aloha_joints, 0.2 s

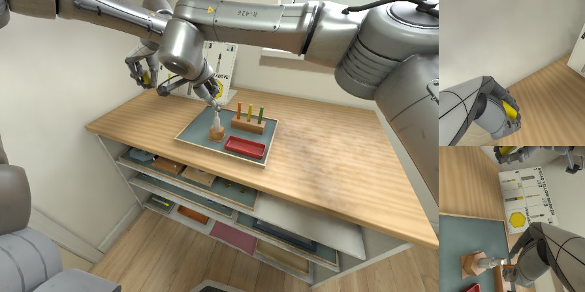R joints 111 15 -75 74 -116 91 -136, 613 153 145, 21 -45 -87, 90 43 0, 10, tips 15 31 134, 17 69 135, 7 47 80, -11 43 71. L joints 123 62 -126 91 97 -91 129, 678 432 163, 0 0 -100, 2 -100 0, 12, tips 16 -35 134, 26 -64 136, 6 -64 135, -11 -47 60. Torso joints 471. Base. Camera 136 22 416, 72 18 -68, 24 -97 0
[2.145, 1.088, -2.200, 1.597, 1.698, -1.597, 2.256, 0.12, 0.016, -0.035, 0.134, 0.026, -0.064, 0.136, 0.006, -0.064, 0.135, -0.011, -0.047, 0.060, 1.945, 0.269, -1.302, 1.288, -2.027, 1.593, -2.365, 0.10, 0.015, 0.031, 0.134, 0.017, 0.069, 0.135, 0.007, 0.047, 0.080, -0.011, 0.043, 0.071, 0.471, 0.000, 0.000, 0.000]

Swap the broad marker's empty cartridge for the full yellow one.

[2.144, 1.088, -2.200, 1.596, 1.698, -1.597, 2.256, 0.00, 0.013, -0.052, 0.128, 0.024, -0.054, 0.133, 0.006, -0.058, 0.132, -0.011, -0.047, 0.060, 1.933, 0.264, -1.312, 1.295, -2.037, 1.586, -2.351, 0.10, 0.015, 0.031, 0.134, 0.016, 0.069, 0.135, 0.006, 0.047, 0.080, -0.011, 0.043, 0.072, 0.471, 0.000, 0.000, 0.000]
